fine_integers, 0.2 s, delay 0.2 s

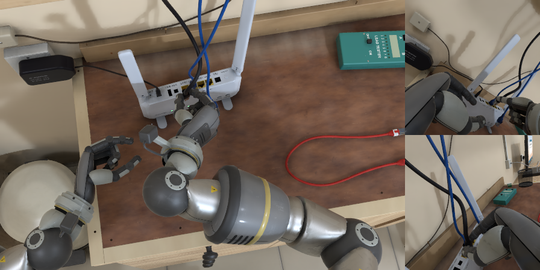R 676 -139 131, 82 22 -53, 26 -97 0, 1, tips 13 29 104, 13 49 105, 6 38 53, -9 35 47, -18 35 43. L 597 -30 123, 25 -96 -14, -97 -25 0, 11, tips 13 -23 104, 12 -56 105, 5 -36 62, -8 -33 56, -18 -33 49. Camera 366 -114 916, 29 -5 -96, -17 -99 0
67634,-13871,13132,-26211,-3480,-14547,131,1252,2943,10389,1323,4887,10546,576,3781,5259,-855,3520,4705,-1828,3505,4278,59723,-3030,12270,15093,-11718,13077,1095,1260,-2261,10418,1249,-5595,10508,486,-3637,6234,-844,-3349,5563,-1814,-3329,4946

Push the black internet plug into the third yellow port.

64968,-14591,13332,-27034,-5727,-11233,0,1662,5622,9101,1927,2062,9030,576,3818,5214,-908,3567,4657,-1803,3506,4268,59724,-3022,12267,15092,-11717,13078,1094,1273,-2256,10415,1232,-5569,10500,473,-3652,6260,-848,-3354,5508,-1760,-3343,4884
